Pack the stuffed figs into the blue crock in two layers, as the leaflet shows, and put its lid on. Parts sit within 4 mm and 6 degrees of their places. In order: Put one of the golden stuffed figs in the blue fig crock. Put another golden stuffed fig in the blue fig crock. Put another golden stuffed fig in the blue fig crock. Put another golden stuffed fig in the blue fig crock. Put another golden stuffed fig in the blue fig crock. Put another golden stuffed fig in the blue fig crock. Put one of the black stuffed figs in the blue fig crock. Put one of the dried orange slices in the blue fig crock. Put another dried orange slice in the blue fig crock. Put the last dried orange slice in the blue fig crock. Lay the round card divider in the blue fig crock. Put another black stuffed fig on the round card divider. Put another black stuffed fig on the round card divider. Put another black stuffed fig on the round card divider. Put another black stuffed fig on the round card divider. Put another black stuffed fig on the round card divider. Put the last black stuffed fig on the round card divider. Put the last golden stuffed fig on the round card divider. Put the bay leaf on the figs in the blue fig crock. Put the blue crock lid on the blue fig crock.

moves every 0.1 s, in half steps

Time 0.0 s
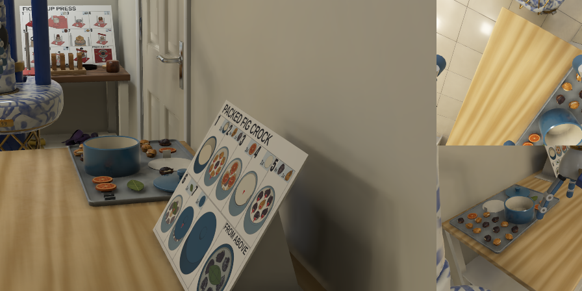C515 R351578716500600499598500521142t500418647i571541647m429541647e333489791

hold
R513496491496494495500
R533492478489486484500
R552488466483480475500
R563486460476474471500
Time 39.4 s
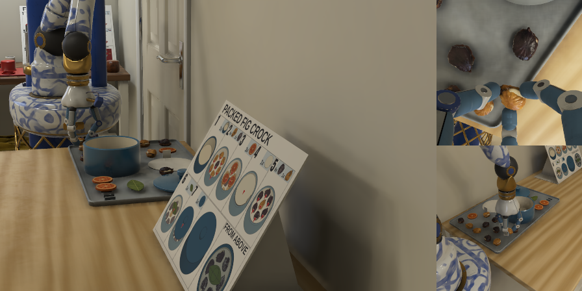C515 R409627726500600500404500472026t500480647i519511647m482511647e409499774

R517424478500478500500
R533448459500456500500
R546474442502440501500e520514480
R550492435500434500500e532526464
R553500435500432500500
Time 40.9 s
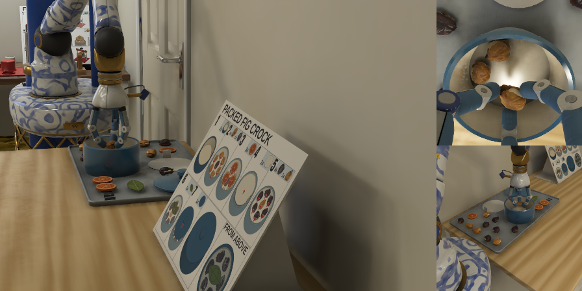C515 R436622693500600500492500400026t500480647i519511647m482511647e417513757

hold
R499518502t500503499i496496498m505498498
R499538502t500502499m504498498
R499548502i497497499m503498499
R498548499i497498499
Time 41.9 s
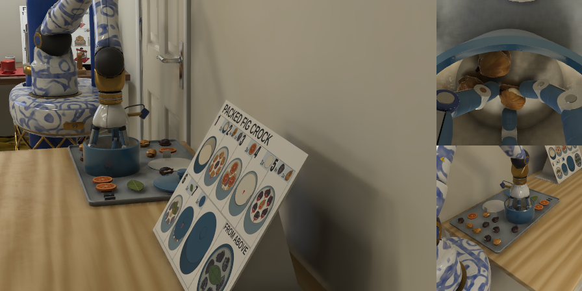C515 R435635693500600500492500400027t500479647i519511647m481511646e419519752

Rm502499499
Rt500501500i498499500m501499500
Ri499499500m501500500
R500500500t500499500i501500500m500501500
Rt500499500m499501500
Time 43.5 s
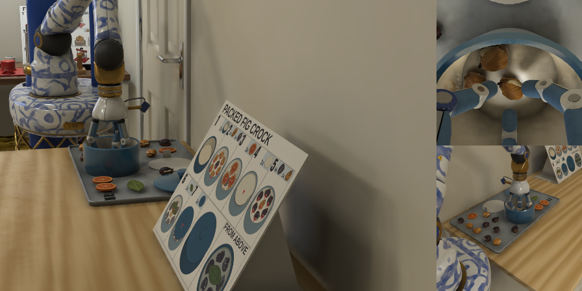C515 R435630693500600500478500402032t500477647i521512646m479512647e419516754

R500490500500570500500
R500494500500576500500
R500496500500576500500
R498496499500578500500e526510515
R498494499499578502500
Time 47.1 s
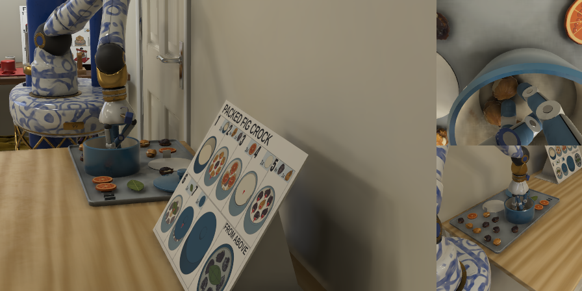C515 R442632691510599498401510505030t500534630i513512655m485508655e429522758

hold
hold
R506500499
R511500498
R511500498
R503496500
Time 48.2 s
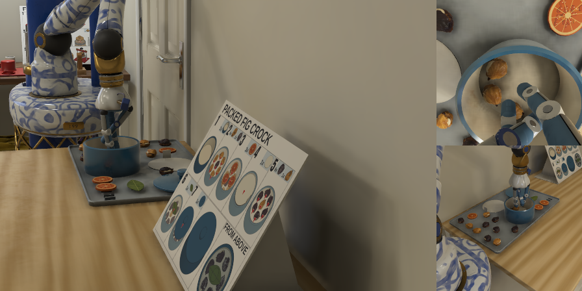C515 R439622692506600499400506505030t500534630i513512655m485508655e427517762

R477458508503500512500
R488476503
R494492501500500503500
hold
hold
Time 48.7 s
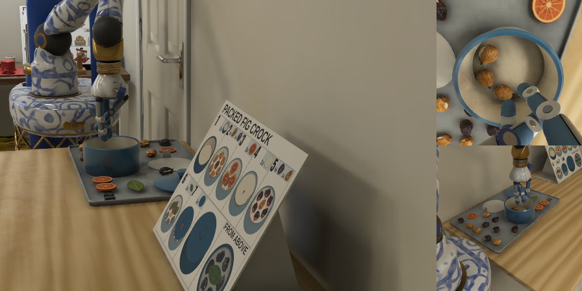C515 R435616693500600500400500505030t500534630i513512655m485508655e427515764

Rt500499501
Rt500485512i509505502m491505502
Rt500454524i528514501m473516501
Rt500424524i546523496m456527496
Rt500404507i548524491m454528490
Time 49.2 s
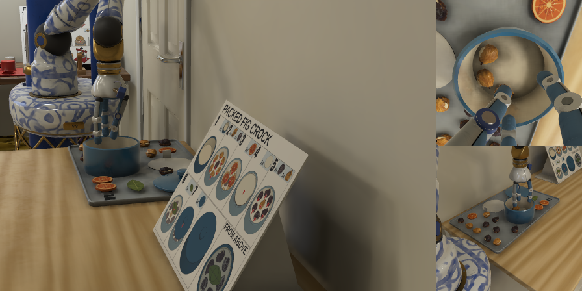C515 R435616693500600500400500505069t500479656i545528655m454526656e427515764

Ri535517490m467520490
hold
Rt500480491
Rt500492495
R502500501t500499497i498499499m501499499e508504503
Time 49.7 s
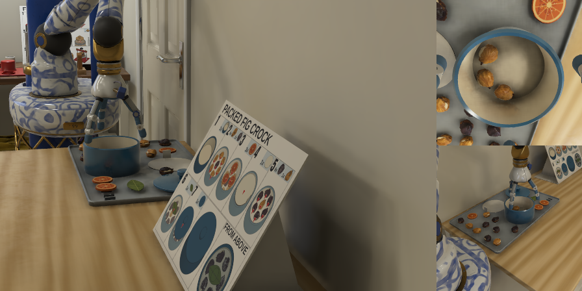C515 R435616693500600500400500505142t500419647i571541647m430541647e427515764

R503500512500502500500t500507500i493496500m507496500
R507500525500506500500t500513500i490494500m510494500
R509500539500508500500t500512500i490494500m509495500
R512500551502510501500t500508500i490495500m509495500
R514500558502512501500t500505500i490495500m509495500
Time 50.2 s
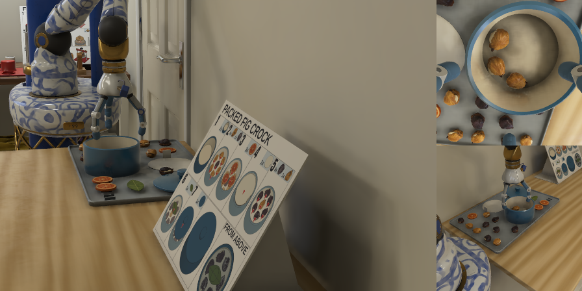C515 R438616703500600500401500512115t500434647i556533647m443533647e428512770

R513500560500512500500t500504500i490494500m509495500
R513500560500512500500t500505500i490494500m509495500
R515502561500512500500t500507500i490494500m509495500
R515502561502512501500t500508500i490494500m509495500
R513500560502512501500t500509500i490494500m509494500
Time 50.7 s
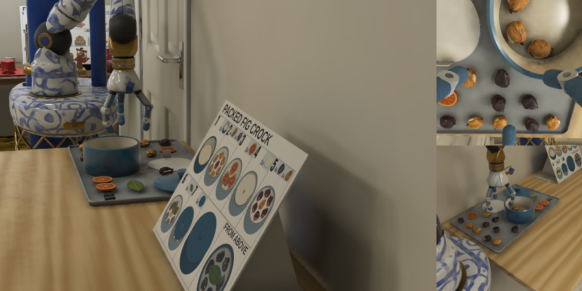C515 R442617719500600500403500523086t500444647i541524647m457525647e428507782

R513500560502512501500t500508500i490494500m510494500
R515500561500514500500t500508500i489494500m510494500
R515502561500514500500t500508500i489494500m511494500
R515502561500512500500t500511500i490494500m511494500
R513502560502512501500t500512500i495497500m507496500
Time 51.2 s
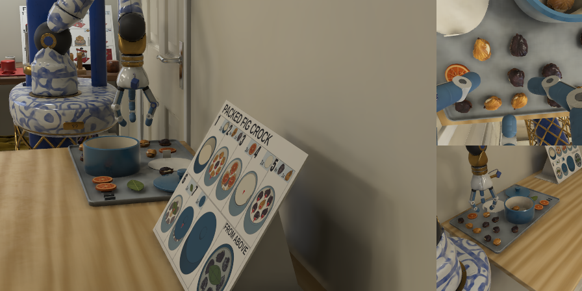C515 R445617733500600499406500533057t500456647i527516647m470517647e426503794

R513500560502512501500t500512500i496498500m506497500
R514500562502512501500t500513500
R514502558500512500500t500501499i497498499m504498499
R512512551500510500500t500502500i499499500m501499500e499502534
R509522542502508501500t500502499i499499499m502499499
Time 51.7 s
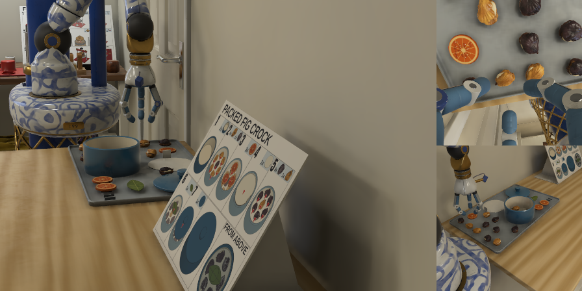C515 R449619750500600500410500544041t500469647i523513647m477514647e424501804

R505526524i499499499m502499499
R501524508500502500500t500502500i501500500m500500499
R500514500i499500500m501499500
R500504500
hold
Rt500502500i501501500m499501500
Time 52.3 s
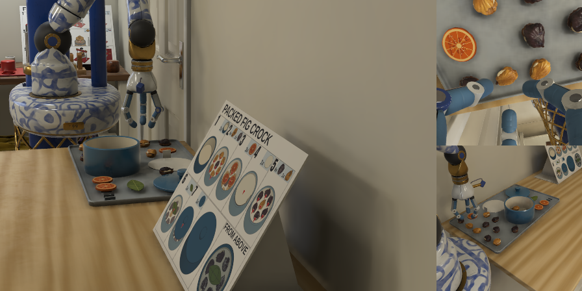C515 R449623752499600500411500545036t500472646i522513646m478512646e426503805

R500502500
R501518498501496498500t500501500
R503536500501492498500
R503544500500490500500
R500546500500492500500
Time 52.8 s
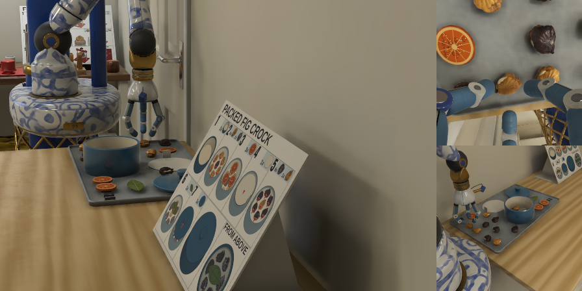C515 R450631752500600500408500540037t500473646i523514646m477514646e430506802

R500542500
R500536500
R500520500
hold
hold
Rt500502500i499499500m502499500
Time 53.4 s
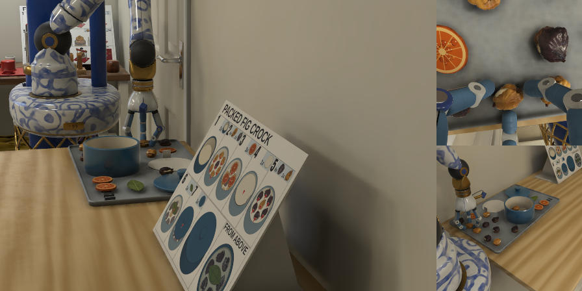C515 R450637752500600500408500540037t500473646i523514646m477514646e434510798

R500500500t500505500i497498500m504498500
hold
Rt500505500i497498500m504498500
Rt500505500i497498500m504497500
Rt500505500i497498500
Rt500499500i497498500m499500500
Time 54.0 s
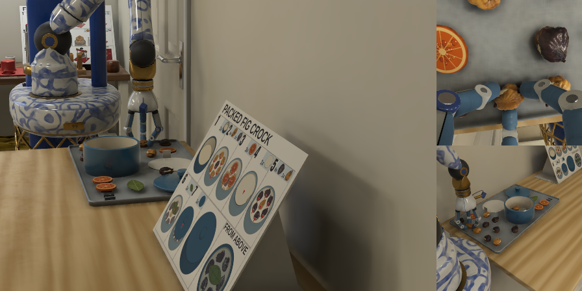C515 R450637752500600500408500540026t500480647i519511647m482511647e434510798

Rt500503499i497498499m504497498
Rt500505498i495497498m506496497
Rt500504498i498499498m505497498
hold
Ri497498499
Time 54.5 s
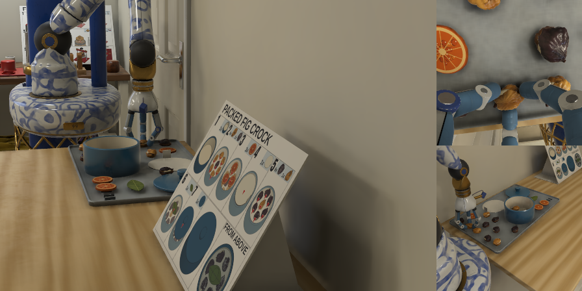C515 R450637752500600500408500540025t500480646i519511646m482511646e434510798

hold
R500494500
R500472500
R500442500
R498414499
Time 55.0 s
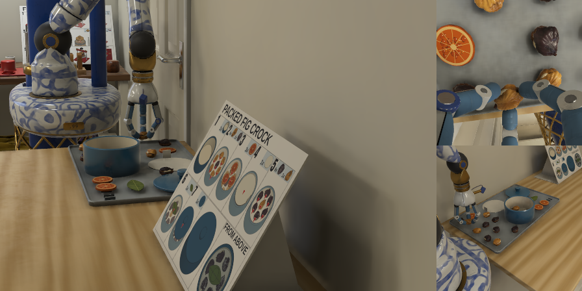C515 R450628752500600500408500540025t500480646i518510646m482511646e430506801

R497402490i496498498m504496498
R491424456500506500500t500504499m505496498
R481456419499512502500
R476482395500516503500
R472494390500516500500
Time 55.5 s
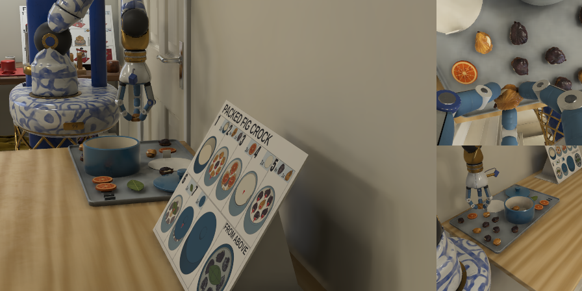C515 R446614734500600501412500548024t500480646i518510646m483510646e425502798

R472500387500516500500
R472500387500516500500e532538429
R473500388498516499500
R472500390497516500500
R473506393497516500500
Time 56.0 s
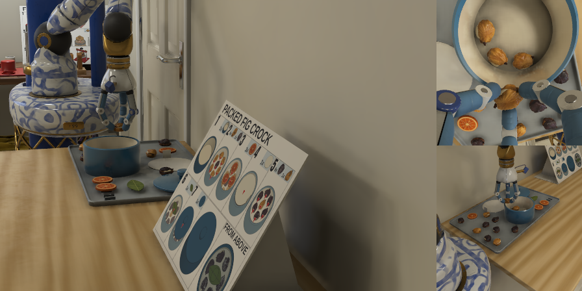C515 R438615704499600501420499560024t500480646i518510646m483510646e432512777

R475514402498516499500
R485532436498510499500
R493544475
R501530496
hold
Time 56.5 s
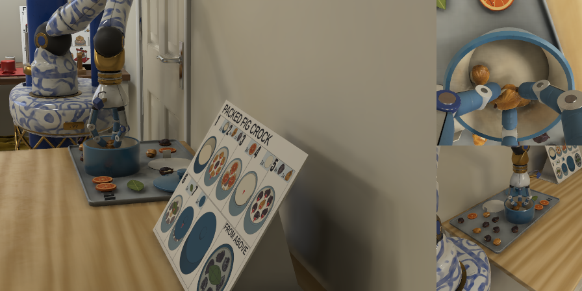C515 R436622693500600500424499565024t500480647i518510646m483510646e433522765

R500500500
hold
R500502503
R499518502t500503499i498499499m503497499
R499536502t500502499i499499500m502498499
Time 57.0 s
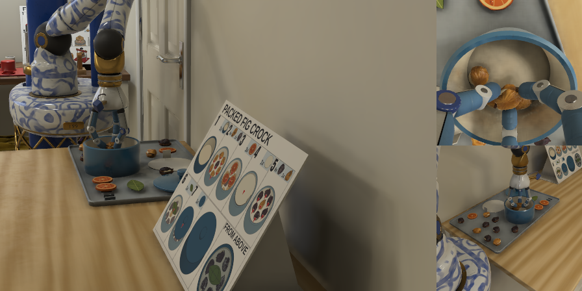C515 R435625693500600500424500565025t500480647i518511646m482511647e434522764

R500548500
R500548500i500499500m502498499
R498538499t500502499i500500499m501498499
R499526502
R499512502
